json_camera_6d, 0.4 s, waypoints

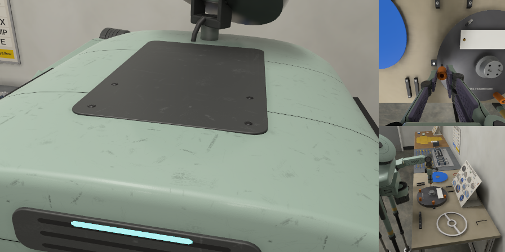R -199 0 1043, -4 89 45, 98 12 -14, 20. Base. Camera 589, 4 -89 -45
{"arm": {"position": [-0.199, 0.000, 1.043], "rotation": [0.182, -0.435, 0.882, 0.982, 0.118, -0.144], "gripper": 0.020}, "base": [0.000, 0.000, 0.000]}

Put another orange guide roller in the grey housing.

{"arm": {"position": [-0.200, 0.022, 1.054], "rotation": [0.172, -0.438, 0.882, 0.984, 0.112, -0.136], "gripper": 0.015}, "base": [0.000, 0.000, 0.000]}
